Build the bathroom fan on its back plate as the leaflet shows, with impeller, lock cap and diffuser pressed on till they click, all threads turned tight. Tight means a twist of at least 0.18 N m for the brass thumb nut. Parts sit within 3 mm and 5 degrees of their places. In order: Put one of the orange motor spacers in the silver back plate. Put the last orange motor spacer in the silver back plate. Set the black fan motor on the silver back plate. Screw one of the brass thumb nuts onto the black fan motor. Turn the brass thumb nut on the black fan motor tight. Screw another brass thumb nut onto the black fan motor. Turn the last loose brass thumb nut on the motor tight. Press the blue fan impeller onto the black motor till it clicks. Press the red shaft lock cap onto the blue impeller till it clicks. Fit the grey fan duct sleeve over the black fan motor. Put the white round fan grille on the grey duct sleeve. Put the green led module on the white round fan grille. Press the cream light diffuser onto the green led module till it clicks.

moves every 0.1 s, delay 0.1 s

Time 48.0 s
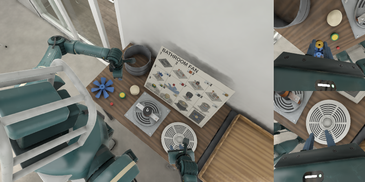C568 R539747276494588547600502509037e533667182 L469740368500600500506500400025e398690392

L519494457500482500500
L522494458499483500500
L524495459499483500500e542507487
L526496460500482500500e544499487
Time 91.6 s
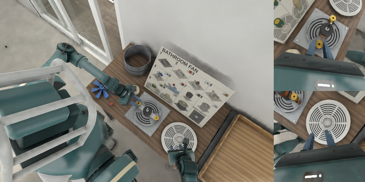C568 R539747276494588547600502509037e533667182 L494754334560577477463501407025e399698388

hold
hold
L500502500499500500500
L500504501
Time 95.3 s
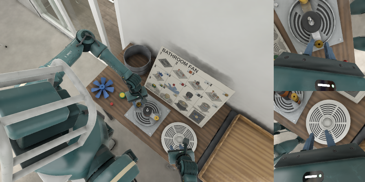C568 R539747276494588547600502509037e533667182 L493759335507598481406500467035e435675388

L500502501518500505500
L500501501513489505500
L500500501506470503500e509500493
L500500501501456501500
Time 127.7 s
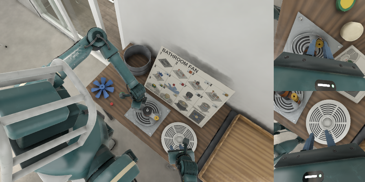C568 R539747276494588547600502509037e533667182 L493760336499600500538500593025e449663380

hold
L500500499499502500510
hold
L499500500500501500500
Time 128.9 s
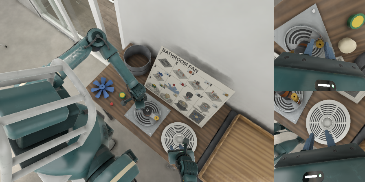C568 R539747276494588547600502509037e533667182 L493760335499600500461500592035e447666381

L500500500500448500500
L500500500500447500500
L500500500500447500500e497505501
L500499500500451500500
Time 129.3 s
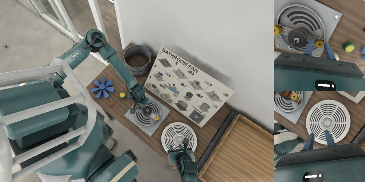C568 R539747276494588547600502509037e533667182 L493760335500600500407500537035e445669382

L500492501500470500500
L498485501500488500500
L492482504499491499500
L485485509497487498519
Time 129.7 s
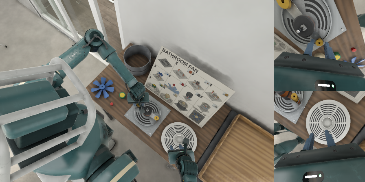C568 R539748276494588547600502509037e533667182 L492755336500600500400500498035e443667384

L480492513496484497500
L478497513496483496500
L478499513496483496500
L478500512496483497500
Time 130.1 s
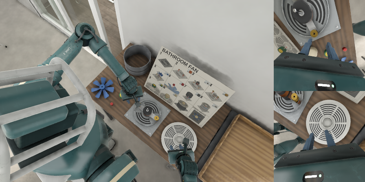C568 R539747276494588547600502509037e533667182 L483752340507600495404505474054e429666392

L479500512496483497500e468500513
L480500512497483497500e469500511
L481499512497483497500e467500510
L481500512496483497500
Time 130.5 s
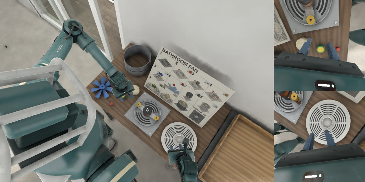C568 R539747276494588547600502509037e533667182 L474752345513599492414508450054e414666396

L481500511496483496500
L481500511497483497500
L482500512497483497500
L482500512496483496500
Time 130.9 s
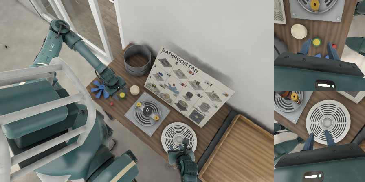C568 R539747276494588547600502509037e533667182 L465751349521597492430509429054e398668397

L481499512496483496500
L481499512496483497500
L482500513497483497500
L482500514497483497500
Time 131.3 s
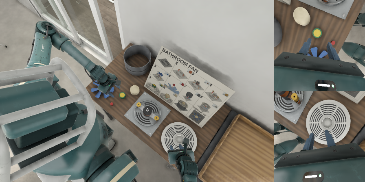C568 R539747276494588547600502509037e533667182 L457751354529596493452508413054e381669395

L482499515496483496500
L482499517496483496500
L481500519496483497500
L480500519496483497500
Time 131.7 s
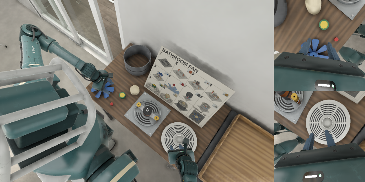C568 R539747276494588547600502509037e533667182 L449751361536593496476505403054e365667389

L477500517497483497500
L475501512497484497500
L481507505497488497500
L488512500498492498500
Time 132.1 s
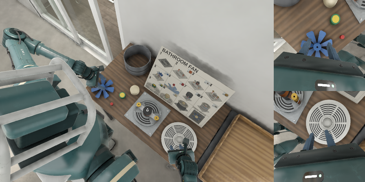C568 R539747276494588547600502509037e533667182 L439751366541591501501500400054e352664381

L495509499499496499500
hold
hold
hold
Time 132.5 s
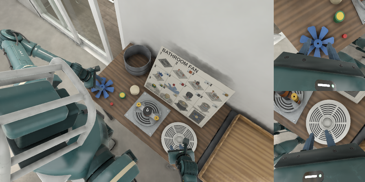C568 R539747276494588547600502509037e533667182 L436754366542591502506499400054e352664381

L500506501
L500512501501499500500
L499515501
L499515500
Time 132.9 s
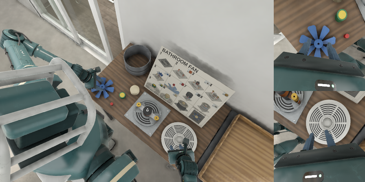C568 R539747276494588547600502509037e533667182 L436758366542591503507500400054e354665383

L500514500
L500510500
L500505500
hold
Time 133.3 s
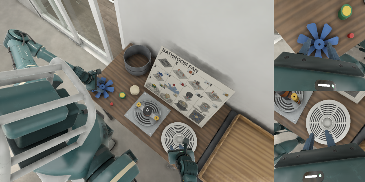C568 R539747276494588547600502509037e533667182 L436763366542591503507500400054e356667384

hold
L500500500500500501460
L500500500500500501460
L500500500500500500460
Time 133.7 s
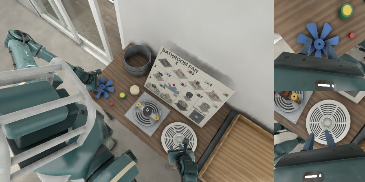C568 R539747276494588547600502509037e533667182 L436763366541591503507500400039e357667384

L500500500500500500461
hold
hold
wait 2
L500492500
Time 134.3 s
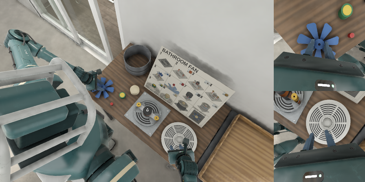C568 R539747276494588547600502509037e533667182 L436763366541591503506500400032e357667384

L502483501
L507472504500502500500
L515465504500505500500
L528467499500506500500
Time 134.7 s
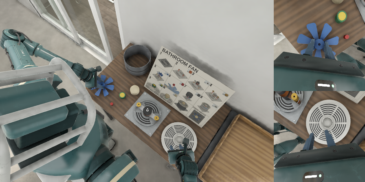C568 R539747276494588547600502509037e533667182 L439752367541591501503500400032e353664382

L538474492500506500500
L543483482500507500500e546505523
L542490474500507500500
L538492467501507500500
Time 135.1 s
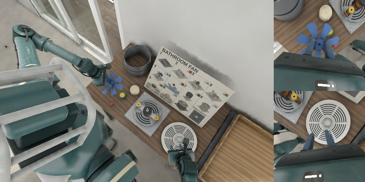C568 R539747276494588547600502509037e533667182 L457744362541591497493500400032e371666392

L535492462500507499500
L534491460500508499500
L534491461500508500500e561506503
L537492464500508500500e560502500
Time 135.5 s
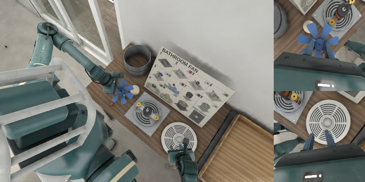C568 R539747276494588547600502509037e533667182 L473740346541591493482501402032e396670397

L540492468500508500500
L542491470500508500500
L542491472500508500500
L542491472499507500500e548496484
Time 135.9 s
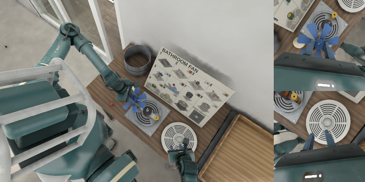C568 R539747276494588547600502509037e533667182 L492737333539591489470501405032e420671394

L539493474499506500500e543496482
L529499480500505499500e531501484
L518505487500503499500e519503489
L509508494e509504494
